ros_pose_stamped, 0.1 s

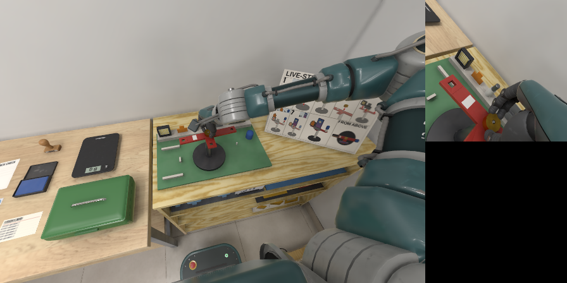R 498 -91 187, 3 0 -100, 95 31 3, 22, tips 14 29 124, 23 66 125, 6 66 124, -10 42 56, -22 42 51. Base. Head -13 53. Camera 125 -23 634, 58 -13 -80, -22 -97 0
pose: {position: {x: 0.4979, y: -0.0907, z: 0.1873}, orientation: {x: 0.589, y: 0.808, z: 0.011, w: 0.011}}
gripper: {position: 0.0224}
thumb: {thumb_x: 0.0142, thumb_y: 0.0286, thumb_z: 0.1237}
index: {index_x: 0.0235, index_y: 0.0659, index_z: 0.1247}
middle: {middle_x: 0.0059, middle_y: 0.0660, middle_z: 0.1244}
ring: {ring_x: -0.0103, ring_y: 0.0419, ring_z: 0.0561}
little: {little_x: -0.0218, little_y: 0.0416, little_z: 0.0511}
base: {forward: 0.0000, left: 0.0000, turn_left: 0.000}
head: {pan: -0.226, tilt: 0.926}

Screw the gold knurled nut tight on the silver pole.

pose: {position: {x: 0.4995, y: -0.0899, z: 0.1879}, orientation: {x: 0.767, y: 0.641, z: 0.014, w: 0.015}}
gripper: {position: 0.0078}
thumb: {thumb_x: 0.0182, thumb_y: 0.0406, thumb_z: 0.1208}
index: {index_x: 0.0227, index_y: 0.0615, index_z: 0.1236}
middle: {middle_x: 0.0059, middle_y: 0.0614, middle_z: 0.1230}
ring: {ring_x: -0.0105, ring_y: 0.0421, ring_z: 0.0560}
little: {little_x: -0.0213, little_y: 0.0416, little_z: 0.0509}
base: {forward: 0.0000, left: -0.0001, turn_left: 0.000}
head: {pan: -0.225, tilt: 0.926}
